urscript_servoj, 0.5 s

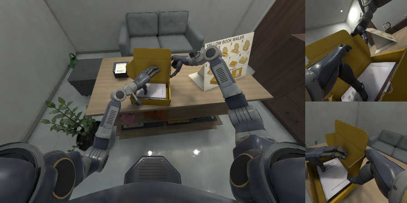R joints 35 64 -52 70 86 -67 -4, 610 -97 156, -11 54 -84, 85 49 20, 56, tips 15 10 125, 23 83 125, 7 80 125, -10 40 66, -21 39 60. L joints 21 20 -35 94 61 -39 -46, 572 -2 99, 52 -51 -69, -48 49 -73, 96, tips 15 36 107, 21 -130 107, 4 -130 108, -11 -131 104, -30 -124 85. Torso joints 501. Base. Head 0 54. Camera 104 -1 552, 58 0 -81, 0 -100 0
servoj([0.6063, 1.1093, -0.9084, 1.2286, 1.5053, -1.1757, -0.0740]) # right
rq_move(107) # right
set_thumb([0.015, 0.010, 0.125]) # right
set_index([0.023, 0.083, 0.125]) # right
set_middle([0.007, 0.080, 0.125]) # right
set_ring([-0.010, 0.040, 0.066]) # right
set_little([-0.021, 0.039, 0.060]) # right
servoj([0.3670, 0.3549, -0.6078, 1.6454, 1.0726, -0.6801, -0.8051]) # left
rq_move(0) # left
set_thumb([0.015, 0.036, 0.107]) # left
set_index([0.021, -0.130, 0.107]) # left
set_middle([0.004, -0.130, 0.108]) # left
set_ring([-0.011, -0.131, 0.104]) # left
set_little([-0.030, -0.124, 0.085]) # left
set_torso([0.501])
set_base([0.000, 0.000, 0.0000])
set_head([-0.0002, 0.9510])

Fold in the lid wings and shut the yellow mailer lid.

servoj([0.6001, 1.1090, -0.9097, 1.2300, 1.5075, -1.1744, -0.0726]) # right
rq_move(162) # right
set_thumb([0.016, 0.023, 0.124]) # right
set_index([0.024, 0.076, 0.125]) # right
set_middle([0.006, 0.074, 0.124]) # right
set_ring([-0.010, 0.040, 0.061]) # right
set_little([-0.020, 0.039, 0.056]) # right
servoj([0.3669, 0.3494, -0.6088, 1.6200, 1.1115, -0.6633, -0.8435]) # left
set_thumb([0.016, 0.038, 0.105]) # left
set_ring([-0.017, -0.129, 0.106]) # left
set_little([-0.030, -0.125, 0.084]) # left
set_base([0.000, 0.000, 0.0003])
